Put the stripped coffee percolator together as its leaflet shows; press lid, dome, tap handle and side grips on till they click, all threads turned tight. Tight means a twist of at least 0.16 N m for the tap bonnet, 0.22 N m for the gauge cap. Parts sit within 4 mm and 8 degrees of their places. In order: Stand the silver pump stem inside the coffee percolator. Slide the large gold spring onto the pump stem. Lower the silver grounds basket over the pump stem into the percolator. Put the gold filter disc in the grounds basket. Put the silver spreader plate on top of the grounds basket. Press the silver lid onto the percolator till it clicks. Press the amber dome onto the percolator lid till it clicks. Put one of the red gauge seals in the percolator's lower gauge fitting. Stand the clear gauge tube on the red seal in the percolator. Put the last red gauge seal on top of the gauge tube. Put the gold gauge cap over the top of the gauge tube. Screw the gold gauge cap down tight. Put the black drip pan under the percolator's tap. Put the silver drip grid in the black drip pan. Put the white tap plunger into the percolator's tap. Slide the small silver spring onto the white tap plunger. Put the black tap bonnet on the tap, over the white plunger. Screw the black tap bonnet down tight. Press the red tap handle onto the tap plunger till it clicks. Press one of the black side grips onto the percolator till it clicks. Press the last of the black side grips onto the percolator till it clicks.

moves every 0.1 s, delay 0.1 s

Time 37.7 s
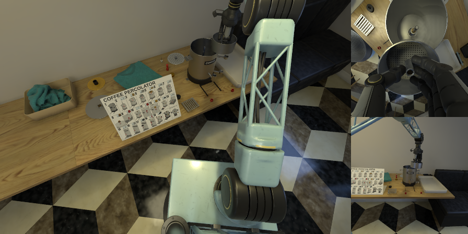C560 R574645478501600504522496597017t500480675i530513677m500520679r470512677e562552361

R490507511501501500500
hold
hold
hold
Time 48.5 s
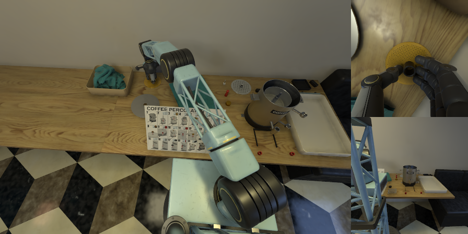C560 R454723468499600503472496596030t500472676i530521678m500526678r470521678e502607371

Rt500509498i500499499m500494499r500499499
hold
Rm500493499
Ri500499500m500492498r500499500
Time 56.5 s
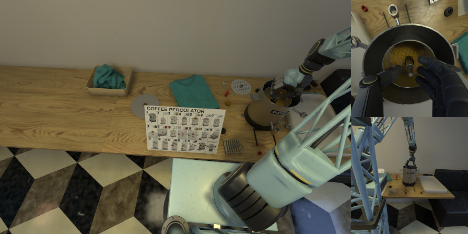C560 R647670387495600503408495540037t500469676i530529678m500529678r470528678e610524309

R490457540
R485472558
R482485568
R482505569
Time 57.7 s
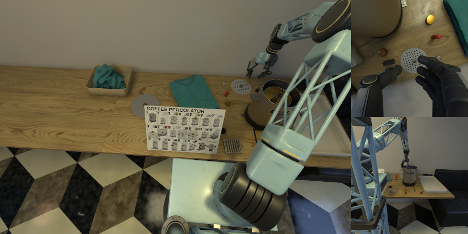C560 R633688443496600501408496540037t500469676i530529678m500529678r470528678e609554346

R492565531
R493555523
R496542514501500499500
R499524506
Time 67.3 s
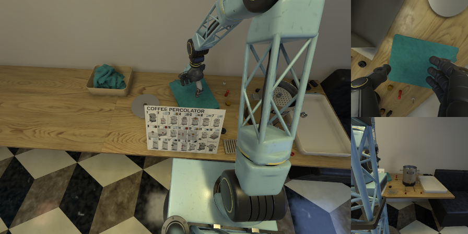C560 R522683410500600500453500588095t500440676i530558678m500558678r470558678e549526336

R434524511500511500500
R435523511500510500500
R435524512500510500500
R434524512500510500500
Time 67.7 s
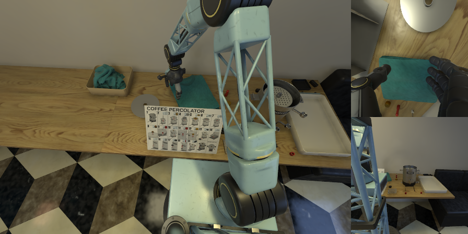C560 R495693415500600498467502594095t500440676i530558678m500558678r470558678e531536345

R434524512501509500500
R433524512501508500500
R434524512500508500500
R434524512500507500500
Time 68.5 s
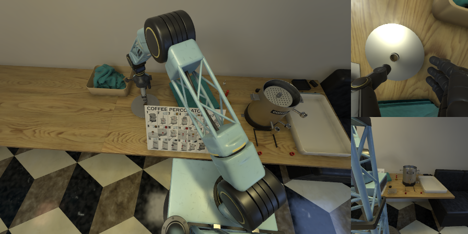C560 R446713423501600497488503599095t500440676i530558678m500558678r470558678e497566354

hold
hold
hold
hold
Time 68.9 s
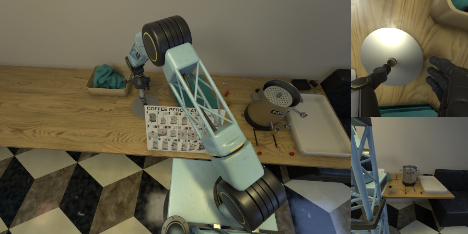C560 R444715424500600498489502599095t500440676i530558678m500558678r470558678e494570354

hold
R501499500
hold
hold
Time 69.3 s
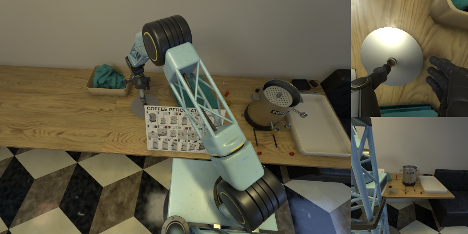C560 R444715424500600498488502599095t500440676i530558678m500558678r470558678e494570354

hold
R500511501
R500521501
R501527500
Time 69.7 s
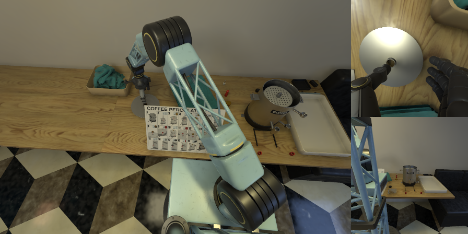C560 R444718424500600498488502599095t500440676i530558678m500558678r470558678e494570355

R500523500
R500513500
hold
Ri500498500m500498500r500498500
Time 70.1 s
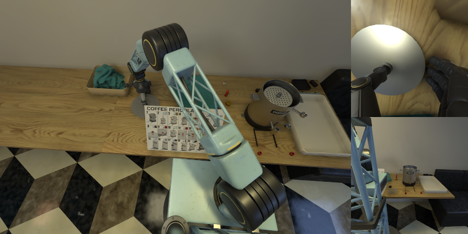C560 R444725424500600498488502599095t500439676i530558678m500558678r470558678e492576357

Ri500494500m500495500r500494500
Ri500491500m500491500r500491500
Rt500501500i500489500m500488500r500489500
Rt500504500i500500501m500499500r500500501
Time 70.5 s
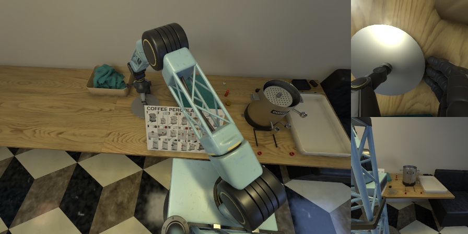C560 R444725424500600499488501599091t500439676i530552678m500553678r470553678e492576357

Rt500510500i500500501m500501500r500501500
Rt500516500i500499500m500499500r500499500
Rt500515500i500497500m500496500r500497500
Rt500516499i500492500m500489500r500491500
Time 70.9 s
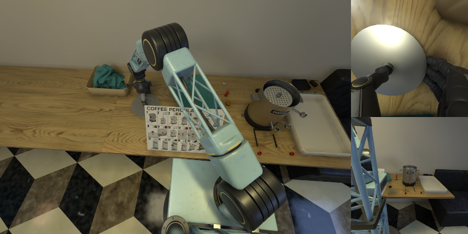C560 R444725424500600499488501599085t500445676i530549678m500553678r470551678e492576357

Ri500491499m500487499r500490499
Rt500515498i500490499m500486499
Ri500491499r500492499
hold
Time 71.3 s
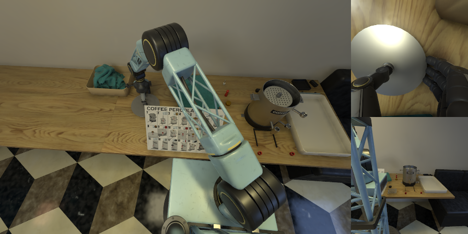C560 R444725424500600499488501599083t500446676i530548678m500552678r470549678e492576357

R501499499
R502486499
R506471499499499500500
R525461497499497500500
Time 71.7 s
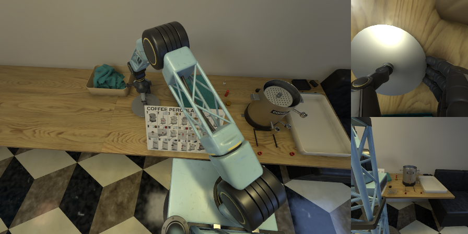C560 R445722424500600499488501599083t500446676i530548678m500552678r470548678e493575356

R547462493499495500500
R561466491499494500500
R564467491499493500500
R564469490499492499500
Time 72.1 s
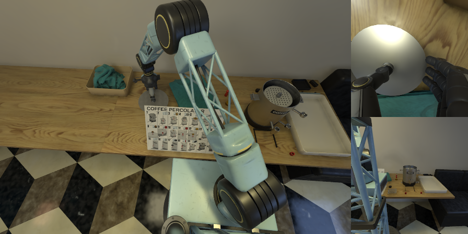C560 R463708421500600499481501598083t500446676i530548678m500552678r470548678e504559353

R564469491499492499500
R564469490499491499500
R563469490498491500500
R563470490498490500500
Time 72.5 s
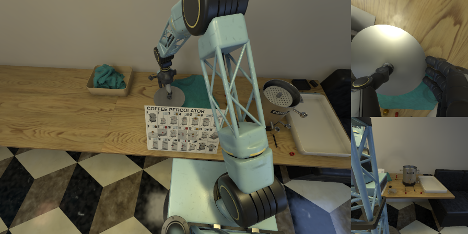C560 R489696417500600499469501595083t500446676i530548678m500552678r470548678e521543349

R563470491499490500500
R563469491499489499500
R563469490499489499500
R563470491499489499500
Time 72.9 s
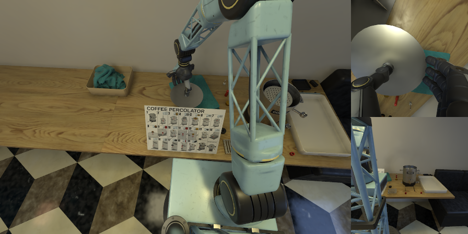C560 R514683414500600499455501590083t500446676i530548678m500552678r470548678e539531341

R563470491499489500500
R562470491498489500500
R562470491498489499500
R562470491499489499500
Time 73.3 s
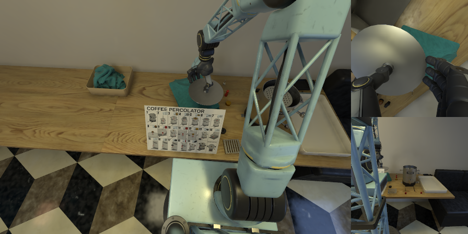C560 R540672410501600499442501581083t500446676i530548678m500552678r470548678e555522331

R562470491499489500500
R562470490499489500500
R562471491499489499500
R561470491499489499500
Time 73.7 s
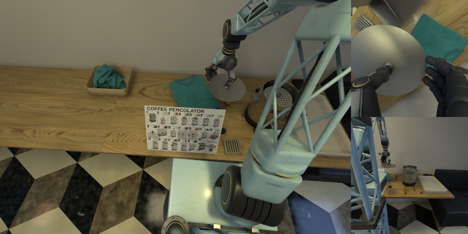C560 R565660406501600499429501571083t500446676i530548678m500552678r470548678e566516320

R562470491500489499500
R563470490500490500500
R563471490499490500500
R564475491499490499500
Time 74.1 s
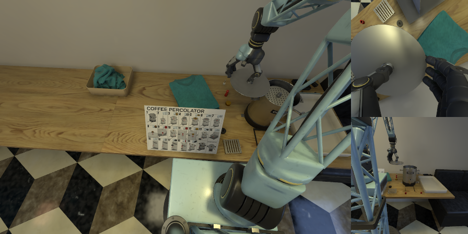C560 R591648402501600500419501559083t500446676i530548678m500552678r470548678e575512310

R566483491499490499500
R567496490500491499500
R567510490500492499500e531510502
R565522490500493499500
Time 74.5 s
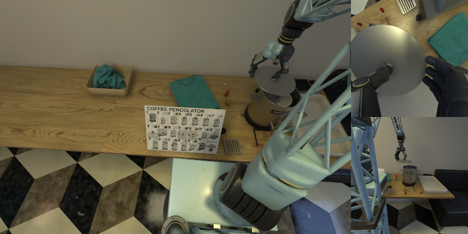C560 R614642399501600499413501549083t500446676i530548678m500552678r470548678e583512306

R560528491500494499500
R544528493500496499500
R527524496500497499500
R512514499
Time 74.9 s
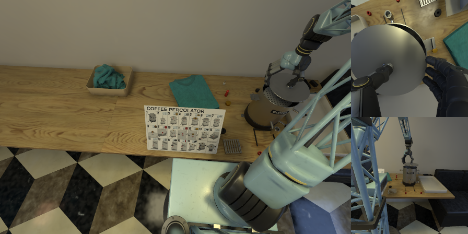C560 R639654395501600499409501541083t500446676i530548678m500552678r470548678e597518309

hold
hold
hold
hold
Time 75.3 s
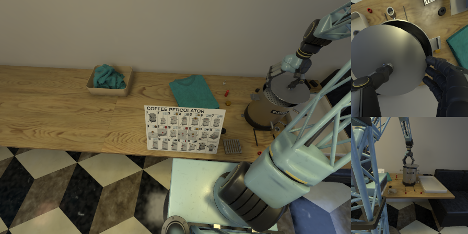C560 R641656395501600500408502540083t500446676i530548678m500552678r470548678e599520311

hold
R491500497
R483501495500500499500
R480501494
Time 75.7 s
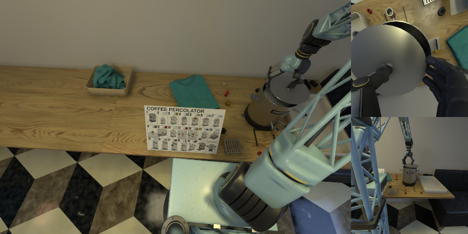C560 R639657394502600500408502540083t500446676i530548678m500552678r470548678e598519310

R483502494
R490506497
R496509499
R500510500
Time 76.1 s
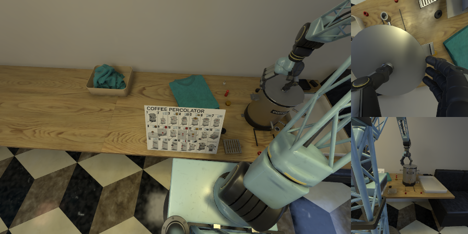C560 R633658393502600500408502540083t500446676i530548678m500552678r470548678e595517309

R500510500500500500500t500512499i500494500m500491500r500495500
R499506500t500504500i500498500m500497500r500498500
Rt500499500i500501500m500501500r500501500
R499500500
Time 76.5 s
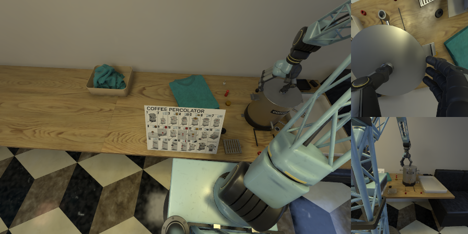C560 R633662393502600500408502540084t500445676i530549678m500553678r470549678e597519311

Rt500499500i500501500m500501500r500501500
Ri500501500m500501500r500501500
Rt500497500i500503500m500503500r500503500
Rt500495500i500507500m500505500r500507500
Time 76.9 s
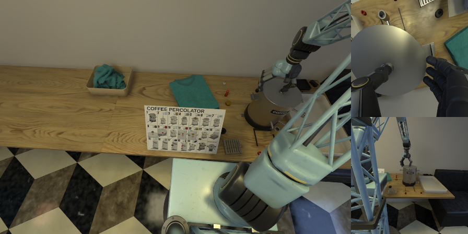C560 R633662393502600500408502540088t500443676i530550678m500554678r470550678e597519311

Ri500507500m500504500
Rt500495500m500501500
R500501499
hold
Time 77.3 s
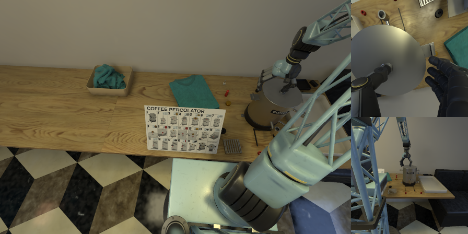C560 R633662393502600500408502540093t500441676i530556678m500558678r470556678e597519311

Rt500496500
Rt500495500
hold
R501494499t500499500i500496500m500496500r500496500
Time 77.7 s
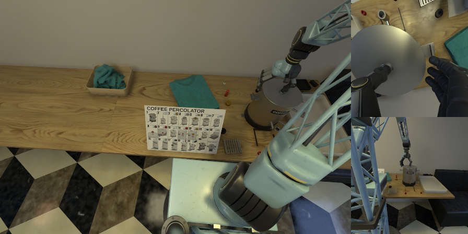C560 R633662393503600500408502539094t500440676i530557678m500557678r470556678e596519311

R502482499i500495500m500494500r500495500
R512477495501500501500i500495500r500495500
R527485489501500502500t500499500i500495500m500495500r500495500
R535500486501501503500t500501500i500499500m500499500r500499500
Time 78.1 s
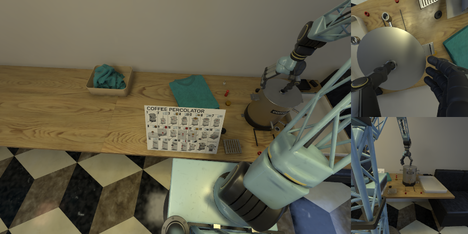C560 R636655391502600500408501539089t500440676i530552678m500552678r470552678e596517308

R530511489500501503500t500505500i500498500m500498500r500498500
R517515493500500502500t500502500
R506516497t500505500i500497500m500497500r500497500
R502516499t500505500
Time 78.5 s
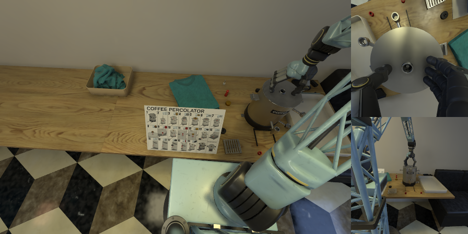C560 R645659388498600501408498540085t500442676i530550678m500551678r470550678e602519307

R500520500t500505500
R501522500
R501522500t500506501
Rt500506501
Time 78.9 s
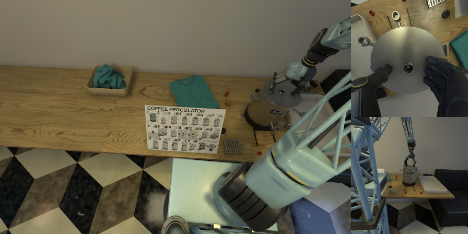C560 R647660388499600501408499540083t500444675i530550677m500550677r470551677e604520309

Rt500507501i500496501m500496501
Rt500513500i500494500m500494500r500494500
R500517500t500516499i500493500m500493500r500492500
R500508500t500514500r500493501
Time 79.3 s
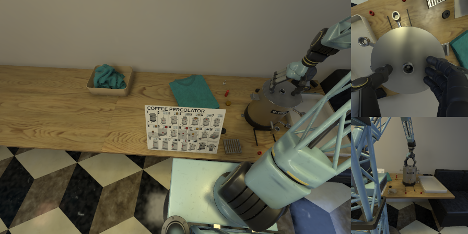C560 R647660388499600501408499540083t500444675i530550677m500550677r470551677e604520309

R500500500t500513500i500494500m500494500
R500493500i500498500m500497500r500495500
R499490501t500505500i500502501m500501501r500498500
R499491500t500497501
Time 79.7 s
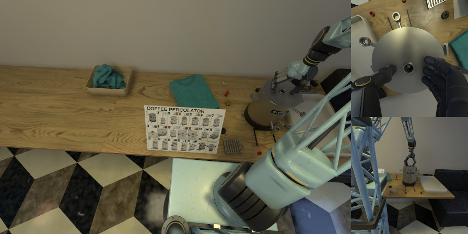C560 R646658387499600501408498540067t500455675i530545677m500545677r470546678e602519307

R499497500t500492501i500505501m500505501r500504501
R500500500i500504500r500504500
hold
hold
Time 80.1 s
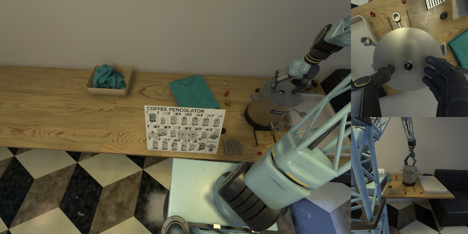C560 R646657387498600501408498540077t500449676i530549678m500549678r470549678e602519306

Rt500497500i500505501m500503500r500505501
Rt500491502i500517501m500512502r500517501
Rt500476503i500548495m500521502r500548495
Rt500464500i500558486m500533500r500560485
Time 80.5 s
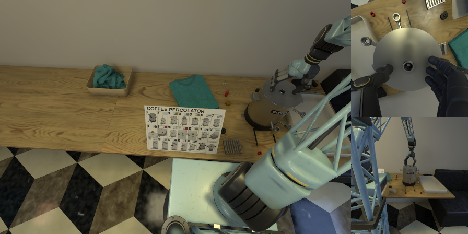C560 R646657387498600501408498540090t500443677i530561679m500557680r470561679e602519306

Rt500469499i500547484m500529498r500553479
Rt500480497i500528484m500519497r500529484
Rt500493498i500516489r500514489
Rt500495498i500510492
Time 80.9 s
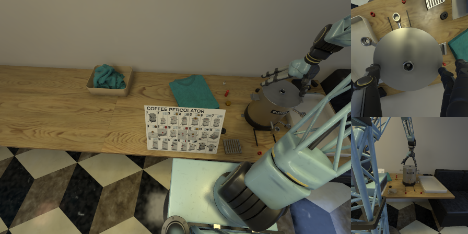C560 R646657387498600501408498540152t500410677i530617663m500589679r470621660e602519306

Rt500497499
R501500503t500501499m500497500
R503499509499499500500t500507500m500493500
R506498516499498501500t500510500m500490500
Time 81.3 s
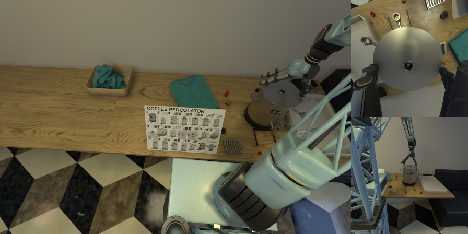C560 R646657388498600501408498540152t500408676i530622659m500589678r470619662e602519306

R509497521498498501500t500510500m500490500
R512496526498497501500t500510500m500490500
R513496531497496501500t500508500m500489500
R513497534496495501500t500507499m500489499
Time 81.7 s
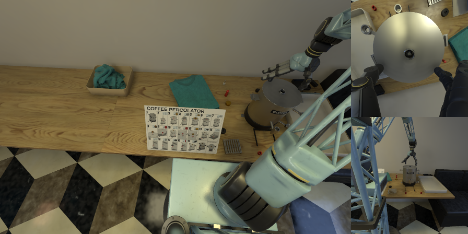C560 R650655397497600498407498536130t500421677i530622660m500575678r470619662e606523312

R514499535496494502500t500506499m500489500
R514503534495493502500t500506499m500489500
R513507533495493502500t500507499m500489500
R511513531494492501500t500508500m500488500
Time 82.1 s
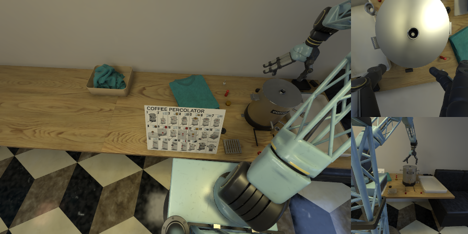C560 R656655411494599490404497528109t500429676i530622660m500561678r470619662e612534323

R511518527493491501500t500509500m500489500
R509524523493491501500t500509500m500488500
R507529519493491501500t500509500m500488500
R504532514494491501500t500509500m500495500
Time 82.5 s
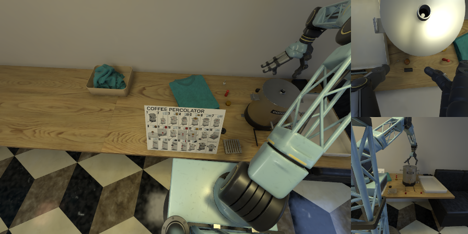C560 R660663421494598480401497516086t500438676i530622660m500547678r470619662e617550337

R503534509494492501500t500510500m500495500
R503536506494493500500t500510500m500496500
R502537506495493500500t500510500
R501537505495493500500t500510500
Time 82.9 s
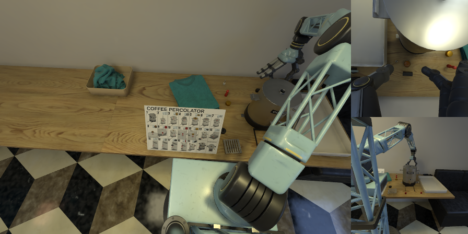C560 R661675425495596472400497507071t500447676i530622660m500542678r470619662e619565347

R501536504495493500500t500502500m500496500
R501537504495494499500t500505499i500500499m500489498r500503498
R501537504496495499500t500502500i500503497m500501500r500506495
R501537504496495500500t500501500m500502500r500505495
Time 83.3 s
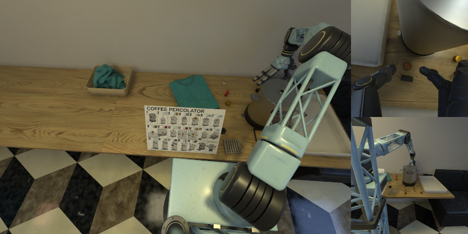C560 R662692427498593464400497497056t500455676i530620661m500534677r470620661e620579355

R501537505496495500500t500503500i500505496m500506501
R501535504497495499500i500505496
R501531503498496499500i500505496
R500524502i500502498
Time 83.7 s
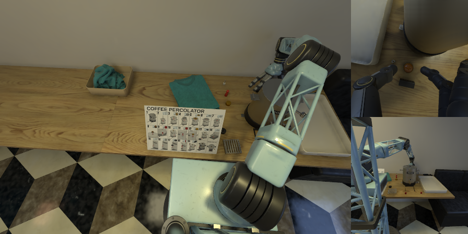C560 R662707428501591459401497490058t500457676i530623658m500539678r470624657e619593360

R500519501499499500500
R500512500t500503500m500498500
R500505500i500499501m500494499r500499501
Rt500501500i500500499m500499500r500501500
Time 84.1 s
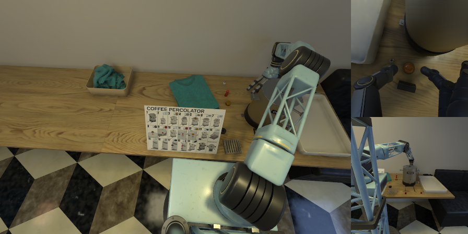C560 R663714429501590457401496489056t500459676i530625657m500539678r470624657e619601363

Rt500502500i500499500m500496500r500500501
Rt500501500i500501499m500502500r500501500
hold
Rm500502500
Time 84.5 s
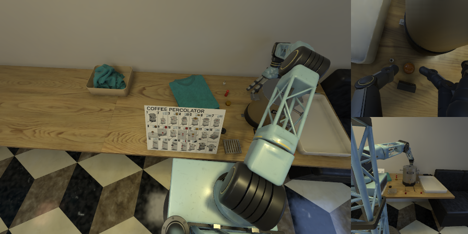C560 R662714429502591458401496489052t500460676i530624657m500536678r470625657e619601363

hold
hold
R500512499
R500524499t500501500m500499500
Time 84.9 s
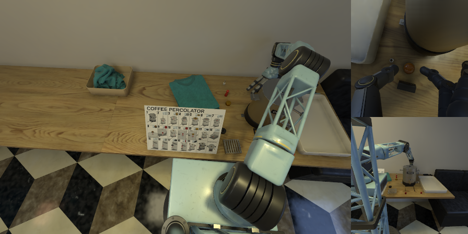C560 R663714429502591458401496489054t500460676i530625657m500537678r470625657e619601363

R500531499t500505500m500495500
R500525500
R500514500t500505500
R500505500i500498502m500495499r500498501
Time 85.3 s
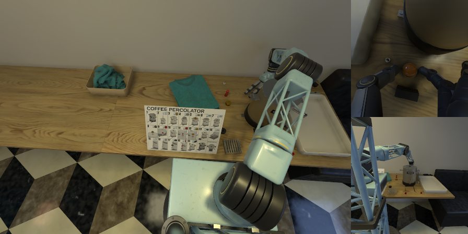C560 R662724428501590457401496489047t500463676i530625657m500534678r470625657e619609364

Rt500508498i500493506m500487497r500494505
Rt500509498i500493506m500486497r500493506
R499501500t500513497i500492506m500483495r500492506
Rt500514497i500492506m500483495r500492506
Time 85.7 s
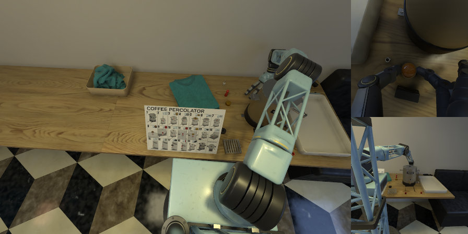C560 R663725429502591458401497489035t500468675i530619662m500526676r470619661e619609364

Rt500515497i500492506m500482495r500492506
Ri500492505r500492505
Rt500514496i500492505m500481494r500492505
Ri500492505r500492505
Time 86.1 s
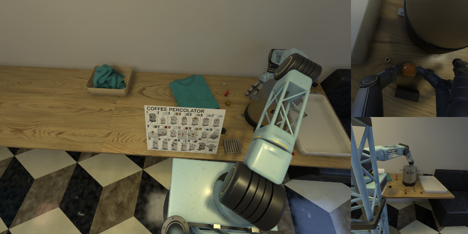C560 R663725429502591458401497489033t500469675i530609669m500526677r470609668e619609364

R499498499i500492505r500492505
R499485499i500492505r500492504
R500468500500502500500t500511497i500493503m500484495r500492504
R501447501500505500500t500510498i500496502m500486496r500494503
